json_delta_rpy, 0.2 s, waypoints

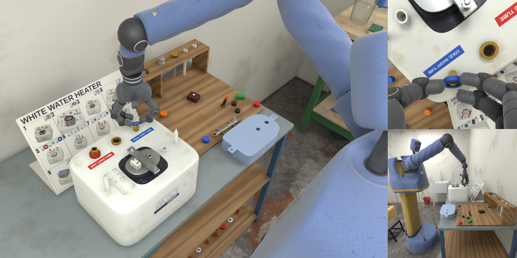R 763 11 235, 0 -1 -100, 59 81 -1, 20, tips 0 -23 159, 15 21 160, -15 18 159. Base. Camera -12 527 1113, 50 -52 -70, -67 -74 7

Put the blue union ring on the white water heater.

{"arm": {"position": {"x": -0.7, "y": 1.4, "z": -0.3}, "grip": 0.11, "thumb": {"thumb_x": 0.0, "thumb_y": 2.5, "thumb_z": -1.1}, "index": {"index_x": 0.0, "index_y": -4.1, "index_z": -1.1}, "middle": {"middle_x": 0.0, "middle_y": -0.6, "middle_z": -0.2}}}
